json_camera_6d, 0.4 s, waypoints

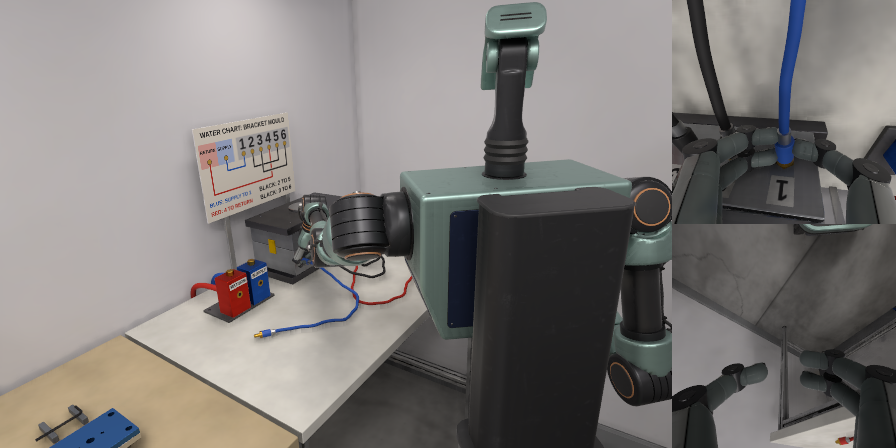R 543 238 1218, 7 75 66, -99 10 -2, 30, tips 0 -24 129, 12 23 130, -12 23 131. L -99 131 1518, -13 80 59, -64 38 -66, 11, tips 0 16 129, 12 -12 130, -12 -13 130. Base. Camera 689, -6 -94 -34
{"right": {"position": [0.543, 0.238, 1.218], "rotation": [0.080, 0.657, -0.750, -0.994, 0.104, -0.015], "gripper": 0.030, "thumb": [0.000, -0.024, 0.129], "index": [0.012, 0.023, 0.130], "middle": [-0.012, 0.023, 0.131]}, "left": {"position": [-0.099, 0.131, 1.518], "rotation": [0.756, 0.467, -0.459, -0.641, 0.384, -0.664], "gripper": 0.011, "thumb": [0.000, 0.016, 0.129], "index": [0.012, -0.012, 0.130], "middle": [-0.012, -0.013, 0.130]}, "base": [0.000, 0.000, 0.000]}

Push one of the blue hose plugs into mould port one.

{"right": {"position": [0.541, 0.238, 1.219], "rotation": [0.075, 0.654, -0.753, -0.995, 0.102, -0.010], "gripper": 0.030, "thumb": [0.000, -0.024, 0.129], "index": [0.012, 0.023, 0.130], "middle": [-0.012, 0.023, 0.131]}, "left": {"position": [-0.096, 0.133, 1.516], "rotation": [0.746, 0.484, -0.458, -0.651, 0.386, -0.653], "gripper": 0.000, "thumb": [0.000, 0.002, 0.121], "index": [0.012, -0.001, 0.124], "middle": [-0.012, -0.002, 0.124]}, "base": [0.000, 0.001, 0.000]}
